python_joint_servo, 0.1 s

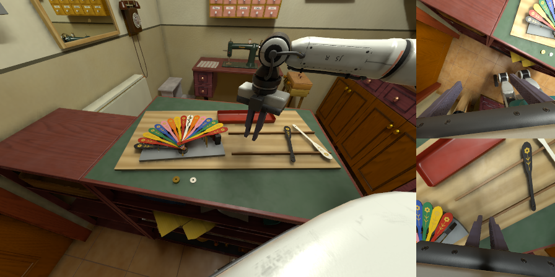R joints 118 64 -111 109 -78 90 -75, 422 -321 90, 0 -1 -100, -88 -47 1, 18. L joints -16 133 41 98 -46 99 -147, 382 308 291, 0 0 -100, 0 -100 0, 128. Torso joints 316. Base. Head -24 44. Camera 145 -33 429, 66 -29 -69, -41 -91 0
right.servo_j([2.053, 1.109, -1.943, 1.902, -1.354, 1.571, -1.312])
right.gripper.move(0.018)
left.servo_j([-0.288, 2.328, 0.714, 1.704, -0.806, 1.724, -2.561])
left.gripper.move(0.128)
torso.move(0.316)
base.move(0.000, 0.000, 0.000)
head.move(-0.417, 0.768)

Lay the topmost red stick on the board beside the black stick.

right.servo_j([2.020, 0.958, -1.910, 1.834, -1.316, 1.538, -1.115])
head.move(-0.415, 0.767)
